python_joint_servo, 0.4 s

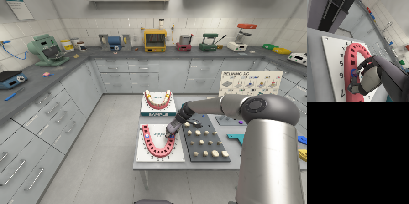R joints 125 24 20 91 2 -56 -123, 449 -103 16, 1 0 -100, -49 87 0, 15, tips 14 20 91, 14 59 92, 5 36 62, -9 34 55. Torso joints 763. Base. Camera 135 0 567, 74 1 -67, 2 -100 0
arm.servo_j([2.176, 0.414, 0.346, 1.595, 0.027, -0.980, -2.140])
arm.gripper.move(0.015)
arm.move_thumb(0.014, 0.020, 0.091)
arm.move_index(0.014, 0.059, 0.092)
arm.move_middle(0.005, 0.036, 0.062)
arm.move_ring(-0.009, 0.034, 0.055)
torso.move(0.763)
base.move(0.000, 0.000, 0.000)

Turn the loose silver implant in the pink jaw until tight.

arm.servo_j([2.045, 0.178, 0.465, 1.357, -0.351, -1.450, -2.735])
